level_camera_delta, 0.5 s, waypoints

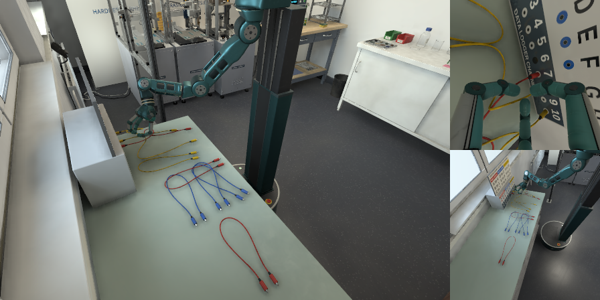R -421 706 942, -47 69 -55, -88 -39 26, 20, tips 0 -18 137, 16 9 137, -16 9 137. Base. Camera 792, 1 64 76, 100 -2 0

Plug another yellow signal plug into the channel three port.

R577504447493403528501t500500500i500500500m499500499 B500500500
